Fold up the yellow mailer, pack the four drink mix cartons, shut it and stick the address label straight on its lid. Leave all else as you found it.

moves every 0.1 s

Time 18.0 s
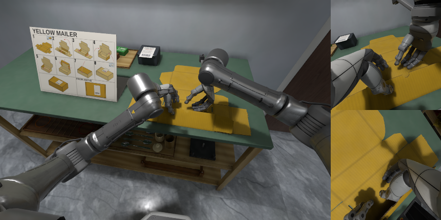C549 R531631374434575498575566504032t515526634i525575635m507574635r489576631e605586310 L511627368541591491483498401057t512488634i525415635m506414635r489414631e422624302

L500503501t501495500i500503500m500504500r500503500
L499500498504499499500t500498500i500505500m500505500r500505500
Rm498518503 L498497493505500499500i500505500m500505500r500505500
L497494488505500499500i500505500m500505500r500505500
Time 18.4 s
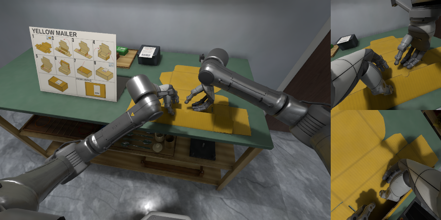C549 R531631374434575497575566504032t515526634i525575635m506574635r489576631e604586309 L511626366541591494483501401052t512488634i525419635m506419635r489418631e421625300

Rm499518503 L497493484505500498500i500505500m500505500r500505500
L497493482505501498500i500505500m500505500r500505500
Rm499518503 L497495481505501499500i500505500m500505500r500505500
L497497481505501499500i500505500m500505500r500505500e491505486
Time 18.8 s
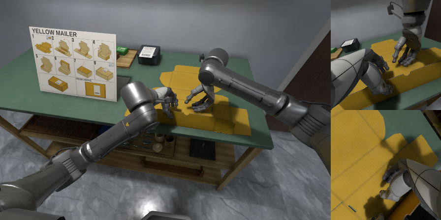C549 R531631373434575497575566504032t515526634i525575635m506574635r489576631e605586309 L509623359543590500482508402046t512488634i525425635m506425635r489425631e418628295

L497499482506501498500i500505500m500505500r500505500e490506485
Rm499518503 L497500483506502498500i500505500m500505500r500505500e491507483
L498501485505502499500i500505500m500505500r500505500e493507484
L499501488504501499500i500505500m500505500r500505500e494505486
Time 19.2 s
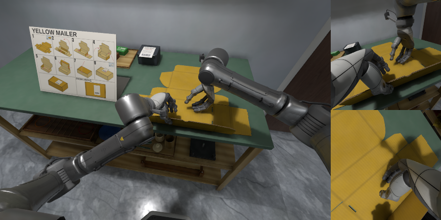C549 R531631373434575497575566504032t515526634i525575635m506574636r489576631e605586309 L508623352544589507480517403039t512487634i525431635m506432636r489431631e415630288

L499502490503501499500i500505500m500505500r500505500
L499502493502501499500i500505500m500505500r500505500
L499502495501501500500i500505500m500505500r500505500
L499501496501501500500i500505500m500506500r500505500
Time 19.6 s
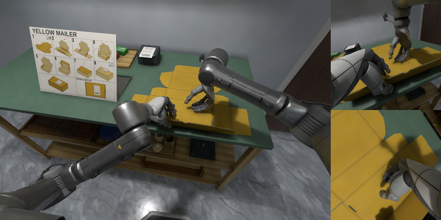C549 R531631374434575497575566504032t515526634i525575635m506574636r489576631e605586309 L507624349545589509479520404032t513486634i525438636m506438636r489437631e413632284

Rm500518503 L499500497i500505500m500506500r500505500
L500500498i500505500m500506500r500505500
L500500498t501490500i500502499m500501499r500504500
Lt502477497i498508496m500504497
